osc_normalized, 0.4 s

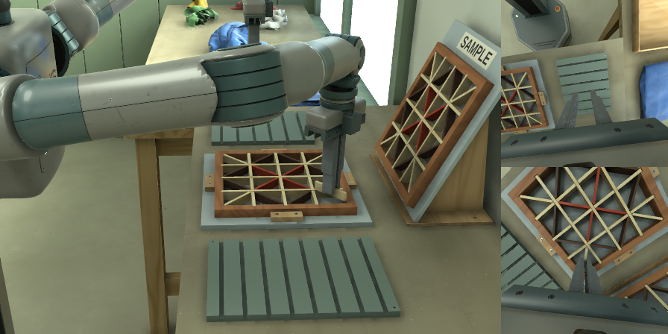R 661 -49 41, -1 0 -100, 71 71 -1, 5. L 530 372 155, 0 0 -100, 0 100 0, 30. Camera 455 -1127 602, 4 90 -43, 100 -4 0

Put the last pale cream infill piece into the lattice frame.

[0.000, 0.004, -0.052, 0.000, 0.000, 0.000, 1.00, 0.000, 0.000, 0.000, 0.000, 0.000, 0.000, 0.53]
